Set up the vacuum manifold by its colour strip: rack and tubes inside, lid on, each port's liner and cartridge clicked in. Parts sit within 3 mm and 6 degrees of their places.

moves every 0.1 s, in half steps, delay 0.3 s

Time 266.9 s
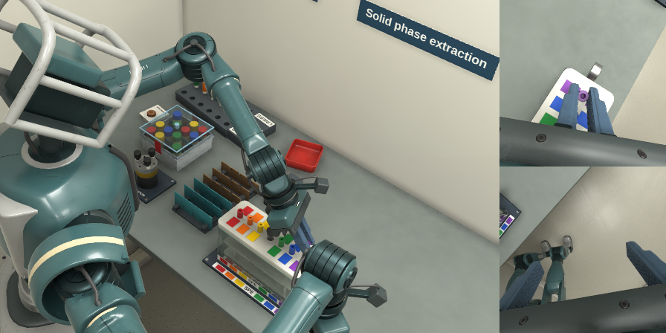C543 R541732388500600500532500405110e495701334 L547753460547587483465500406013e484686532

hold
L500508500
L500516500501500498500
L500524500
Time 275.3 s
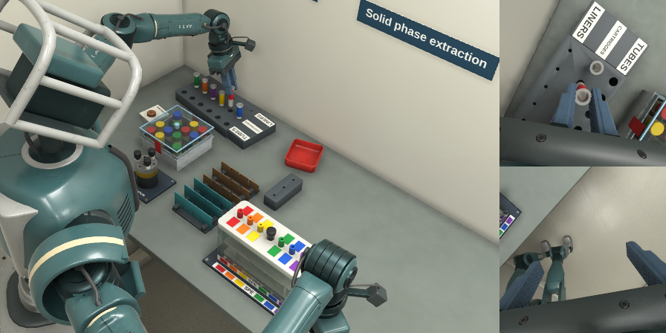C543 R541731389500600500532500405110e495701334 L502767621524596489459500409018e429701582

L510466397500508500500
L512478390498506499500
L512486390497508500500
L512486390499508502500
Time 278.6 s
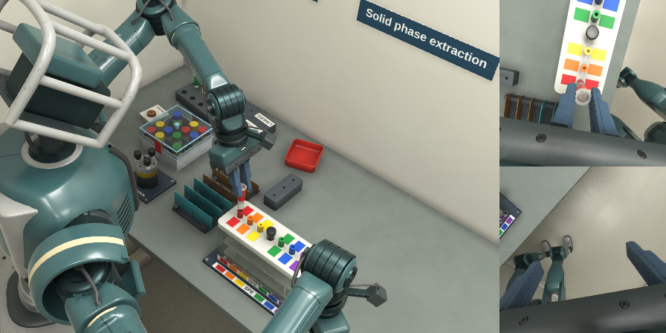C543 R541732389500600500532500405110e495701334 L511743489519597484435500424018e461676559

hold
hold
L499526502
L499528502
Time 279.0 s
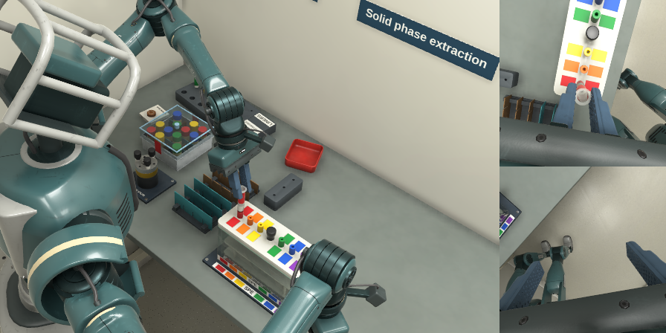C543 R541731388500600500532500405110e495701334 L512744489521596484435501424018e461676560

L499530502
L498522503
hold
hold
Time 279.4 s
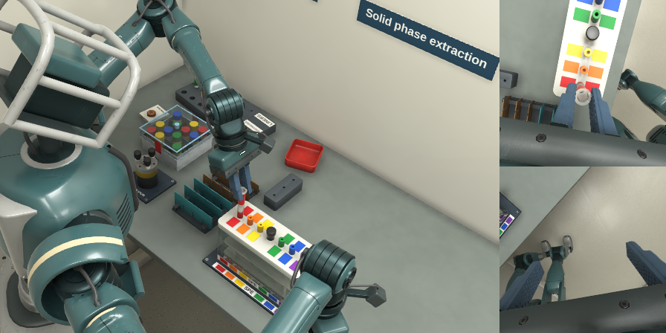C543 R541732388500600500532500405110e495701334 L512744489521596484435501424018e461677560

L498512503
L498502503
L499500502
L499500502500500503514
hold
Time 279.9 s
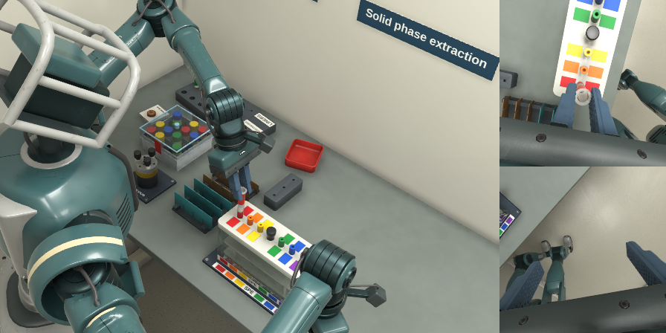C543 R541732388500600500532500405110e495701334 L512745489521596483435501424018e461677560

hold
hold
L501498498
L500484500
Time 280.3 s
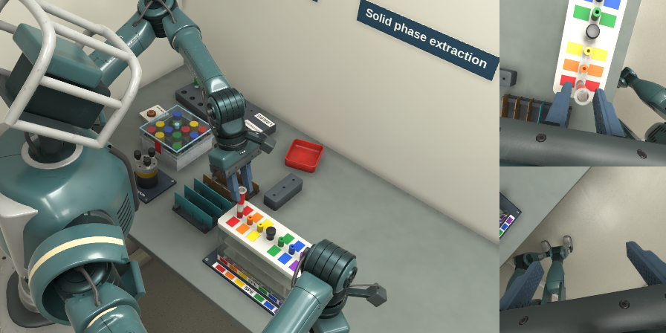C543 R541731389500600500532500405110e495701334 L511745489519597484435500424032e461677560

L499468504
L495462531501496498500e469486520
L489468561500492497500e446492538
L484490587498488496500e429508555
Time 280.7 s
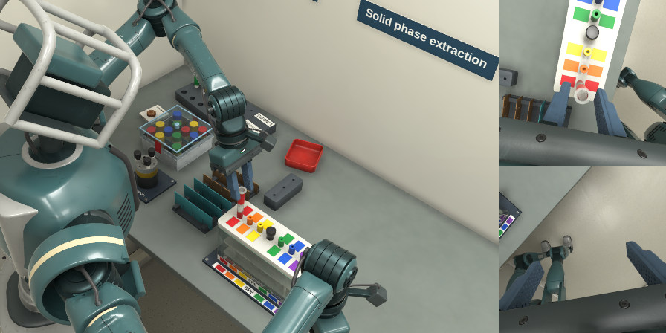C543 R541731389500600500532500405110e495701334 L511741489519597484435500424032e460676560

L483510603498488496500
L483520610500486497500
L481522609500486497500
L481522609499486494500
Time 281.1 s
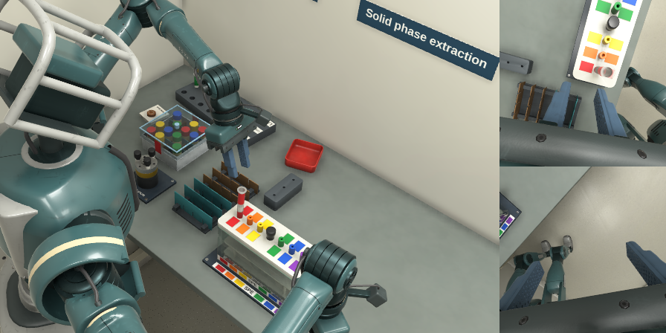C543 R541731388500600500532500405110e495701334 L509738503522596484440501420032e451675567

L481522609499486494500
L481522612500486497500e413540529
L483522610500486497500e420536519
L483522610500486497500e424538514
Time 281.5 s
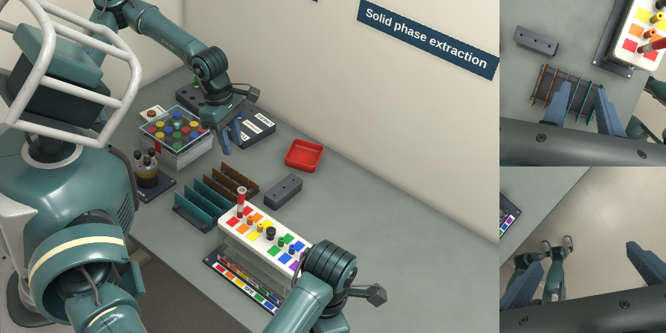C543 R541732388500600500532500405110e495701334 L504742526527595485448501414032e433685578

L481520609500486497500e430540509
L481520609501486496500e436536503
L481520609501486496500
L481520612498486496500
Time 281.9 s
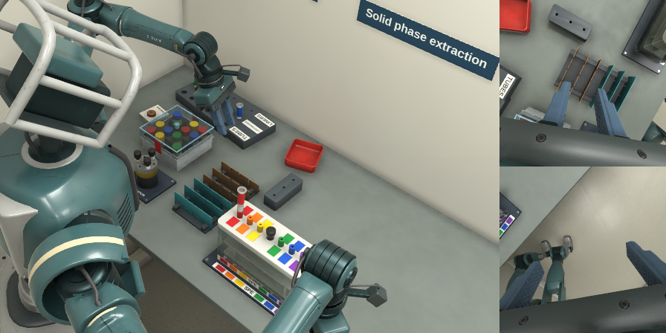C543 R541732389500600500532500405110e495701334 L500747549530594487457501410032e415693583

L481522609498486496500
L481522609499486494500
L481520609501486496500
L483520610500486497500
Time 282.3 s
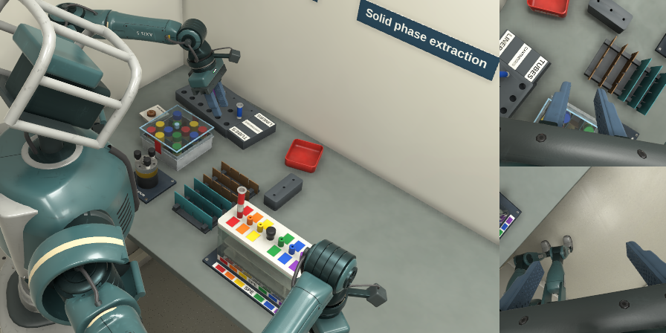C543 R541731389500600500532500405110e495701334 L495752575535593489468501405032e401702583

L483522610498486496500
L482522608498486496500
L481520609501486496500
L481520609501486496500
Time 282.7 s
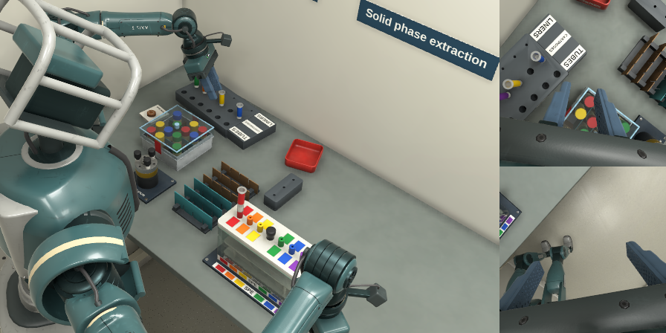C543 R541732389500600500532500405110e495701334 L491756598539592492477501403032e397705582

L481522609498486496500e529490504
L482522608498486496500e539486504
L482524608499486494500
L484540594501486496500
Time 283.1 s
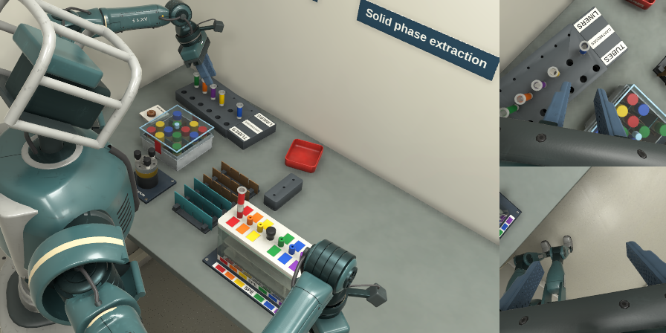C543 R541731389500600500532500405110e495701334 L486761621542590495487500401032e401704583

L488556575500490497500
L493556547498494499500
L498544520
L498524506
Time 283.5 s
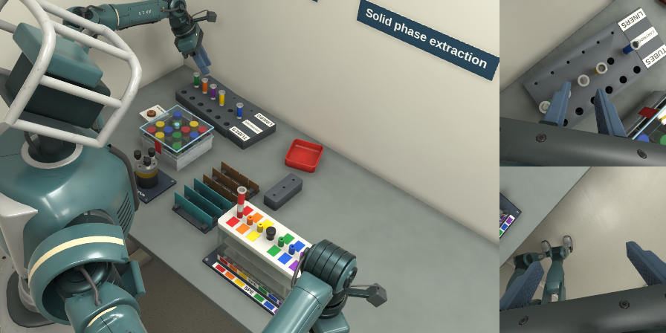C543 R541732389500600500532500405110e495701334 L482769641545589498496500400032e413704584

hold
L500500500
hold
L500502500
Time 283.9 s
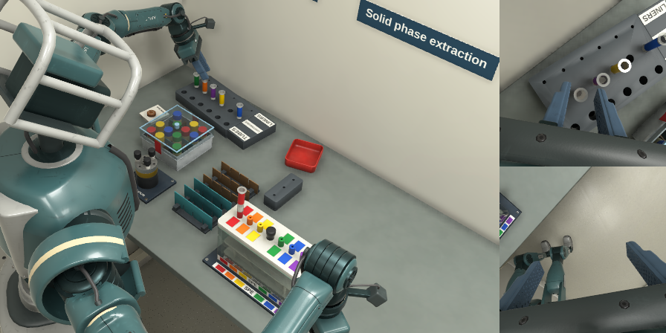C543 R541732389500600500532500405110e495701334 L482775644546589498497500400032e417707584

L500516500
L500530500
L498538499
L498536499
L500522500
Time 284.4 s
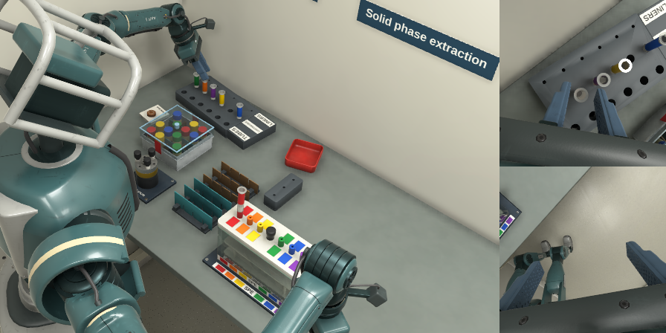C543 R541732388500600500532500405110e495701334 L482776644545589498497500400032e417708584

hold
hold
L500498500500500500468
hold
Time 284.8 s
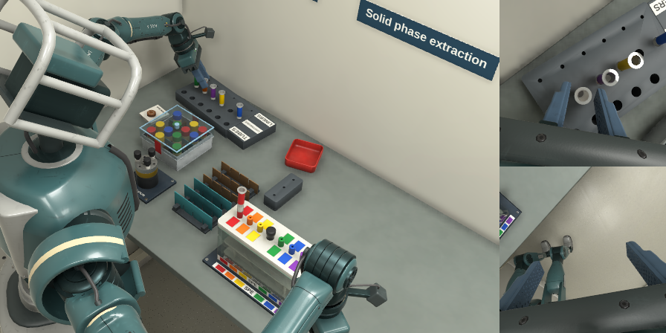C543 R541732389500600500532500405110e495701334 L482782644545589498497500400032e420711583

hold
hold
L500498500
L500484500
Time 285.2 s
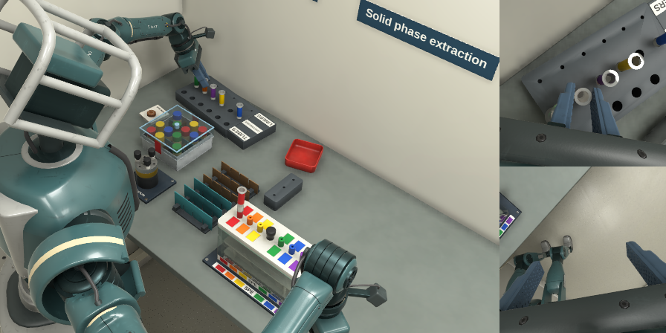C543 R541732389500600500532500405110e495701334 L482782644545589498497500400020e420711583

L500462500
L500430500
L501406496
L504394481
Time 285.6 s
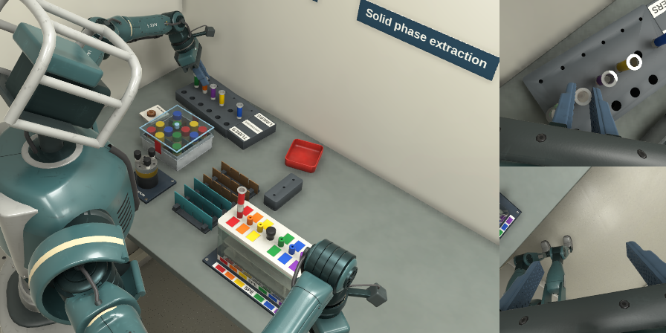C543 R541732389500600500532500405110e495701334 L482780644545589498497500400020e419710584

L509398460502502501500
L517424431502508501500
L523452406500514500500
L528474392500516500500
